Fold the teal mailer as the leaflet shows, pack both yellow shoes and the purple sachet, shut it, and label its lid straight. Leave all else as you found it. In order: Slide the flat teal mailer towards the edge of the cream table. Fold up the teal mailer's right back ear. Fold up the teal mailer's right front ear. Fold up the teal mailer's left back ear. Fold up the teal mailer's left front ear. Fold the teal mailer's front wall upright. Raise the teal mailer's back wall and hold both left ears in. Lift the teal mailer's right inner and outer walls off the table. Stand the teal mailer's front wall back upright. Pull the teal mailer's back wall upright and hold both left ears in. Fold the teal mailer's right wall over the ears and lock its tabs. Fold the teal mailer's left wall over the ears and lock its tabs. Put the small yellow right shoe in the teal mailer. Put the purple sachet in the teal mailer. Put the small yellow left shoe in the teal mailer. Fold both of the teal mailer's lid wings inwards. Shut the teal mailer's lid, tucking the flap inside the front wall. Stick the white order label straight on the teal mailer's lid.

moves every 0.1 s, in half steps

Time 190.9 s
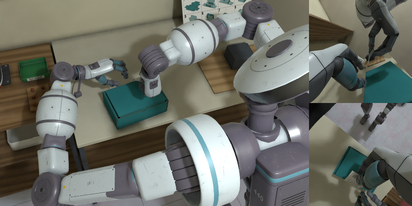C553 R504750464466561571527579445000t521548652i529565654m506565654e606688492 L477759472558579522434561456030t521467654i530417655m505417655e434751344

R497530497498496501500e502528499
L501500497
hold
R500500500
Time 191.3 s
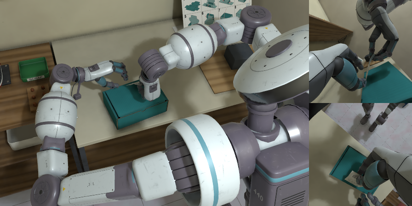C553 R503754464464562570528579445000t521548652i529565654m506565654e606692492 L477759471558578522434561457030t521467654i530417655m505417655e434751342

hold
hold
L500498500
hold
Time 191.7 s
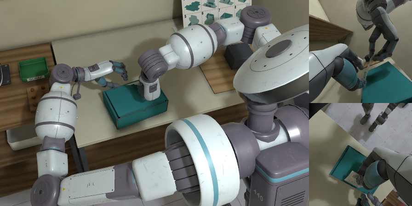C553 R503754464464562570528579445000t521548652i529565654m506565654e606692492 L477759471558578522434561457030t521467654i530417655m505417655e434751342

hold
hold
R500502500501500497500
R500506500502500495500
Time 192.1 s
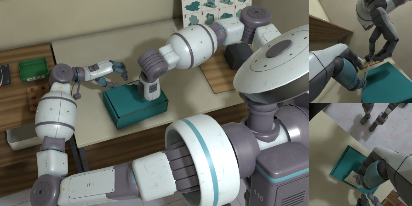C553 R503754464464562570529579445000t521548652i529565654m506565654e606692492 L477759471558578522434561457030t521467654i530417655m505417655e434751342

R500506500504502494500
R502506499504502494500
R502506499502500495500
R500506500502500495500
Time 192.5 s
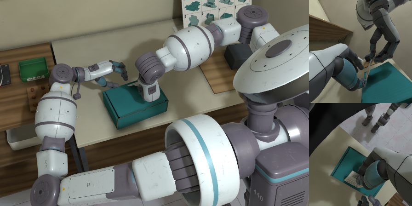C553 R504755464468562572532579447000t521548652i529565654m506565654e603691491 L477759471558578522434561457030t521467654i530417655m505417655e434751342

R500504500 L502500499
hold
R500500500
hold
L503500501
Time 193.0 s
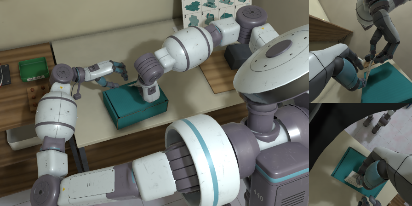C553 R504756464468562572533579447000t521548652i529565654m506565654e602691491 L477759471558578522434561457030t521467654i530417655m505417655e434751342

R500504500500502500500 L520502512
R499510498 L539506521
R500514496 L547508526
R502516495503500501500 L547506526
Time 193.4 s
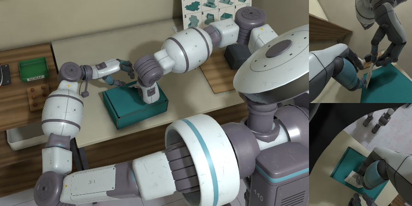C553 R504758463469561573532579447000t521548652i529565654m506565654e602692491 L485760475558578521434561457030t521467654i530417655m505417655e435753346

R505520491505500502500 L547504526
R506524487505500502500 L546506525502500499500
R504522488505500502500 L541510522
R503522492503500503500 L535516518e518520519
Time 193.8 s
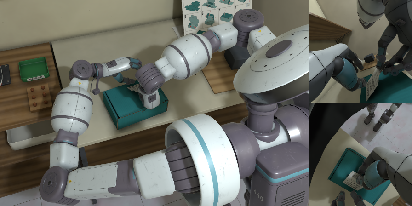C553 R504763461468558575531581451000t521548652i529565654m506565654e601695490 L495762480559578522434561457030t521467654i530417655m505417655e438756351

R503514497 L523522508
R501506502503500501500 L513530499
R498502505 L507530495
R496502506 L503526492
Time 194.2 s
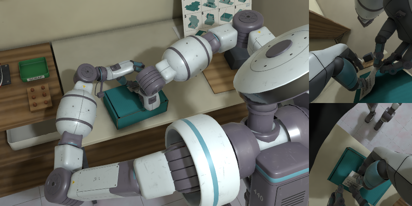C553 R504764461468556576530582452000t521548652i529565654m506565654e601696490 L498767480559578522434562457030t521467654i530417655m505417655e441759352

L503522492
L502520495
L503520497t500502500
L502520499
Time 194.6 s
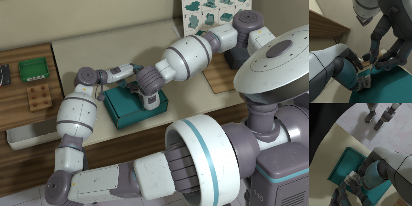C553 R504764462468556576530582452000t521548652i529565654m506564654e601696490 L498771479558578522434562457023t522460652i530417655m505417655e441760350

L503518501t500508501
Lt499511502
Lt499514503
Lt499516503
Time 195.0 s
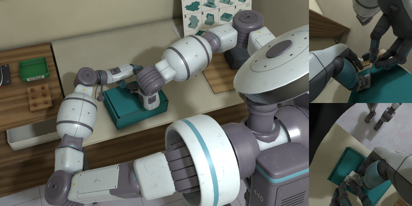C553 R504764462468557576530582452000t521548652i529565654m506564654e601696490 L498771479558578522434561457022t522459651i530417655m505417655e442760350

Rt500496500i500499500m500499500 Lt499517504
Rt501496500i500499500m500499500 Lt498519504
Rt502497499i500501500 L504514500t498520504
Rt503497499i500501500m500500499 Lt498521504
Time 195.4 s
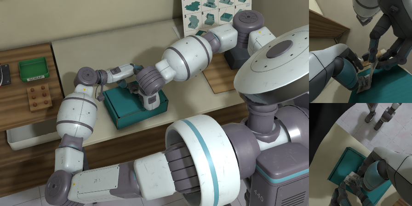C553 R504764462468556576530582452000t523545652i529565654m506564654e601696490 L498771479558578522434562457023t522460652i530417655m505417655e442760350

Rt500494500 Lt498523503
Rt498491501m500501500 Lt498524503
Rt496491501m500500501 Lt498525503
Rt497491501 Lt498526503
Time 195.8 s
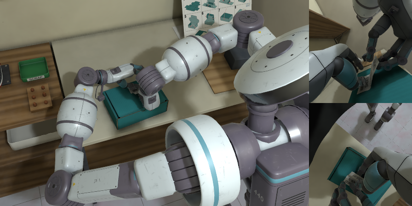C553 R504764462468556576530582452009t521535653i529565654m506565654e601696490 L498770479558578522434562457024t522461652i530417655m505417655e441760350

Rt497491501m500499500 Lt499528503
Lt499529503
Rt499496500 Lt499530503
Lt498531502
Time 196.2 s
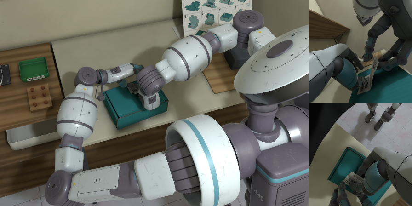C553 R504764462468556576530582452017t519528653i529565654m506565654e601696490 L498770479559578522434562457025t522462652i530417655m505417655e442760350

Lt498532502
Lt498533502
hold
R497502503 Lt498534502
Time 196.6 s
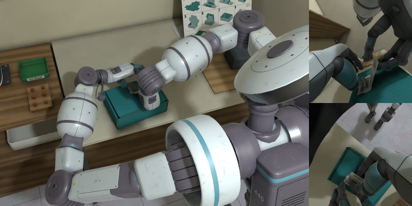C553 R504764462468556576530582452017t519527653i529565654m506564654e601696490 L498770479559578522434562457026t522463652i530417655m505417655e442760350

hold
R497502503 Lt499535501
Lt499536501
Lt499536501
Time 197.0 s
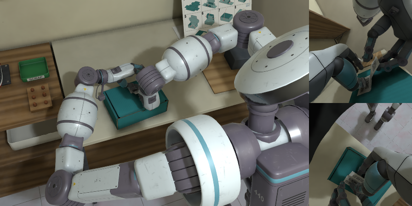C553 R504764462468556576530582452017t519527653i529565654m506564654e601696490 L498770479559578522434562457027t521464652i530417655m505417655e442760350

L499522498498502501500t499536501
R498502501
R500502496 Lt499536501
R501500493 Lt499536501
